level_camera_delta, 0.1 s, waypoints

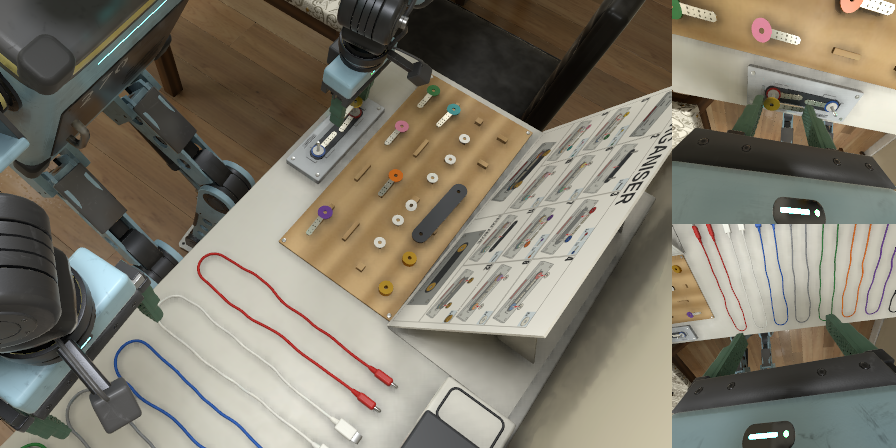R -189 541 141, 1 100 1, -53 1 -85, 110. L 39 765 604, -10 99 7, -61 0 -79, 55. Base. Camera 813, 2 89 46, 100 -2 0

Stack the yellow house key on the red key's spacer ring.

R500500500499500501500 L500519500500500500492 B501500500
